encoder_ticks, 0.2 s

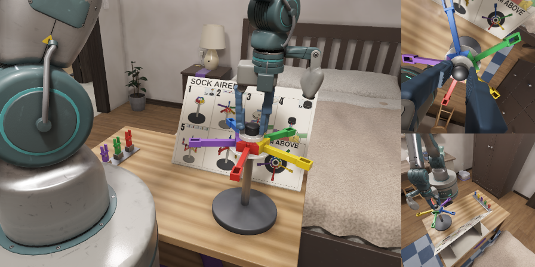R joints 13 21 121 0 39 139, 443 -112 252, 0 1 -100, 48 -88 -1, 33. Torso joints 249. Camera -121 -410 543, 69 58 -44, 65 -76 1
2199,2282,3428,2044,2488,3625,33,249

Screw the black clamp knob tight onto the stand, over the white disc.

2203,2277,3439,2040,2485,3909,27,249
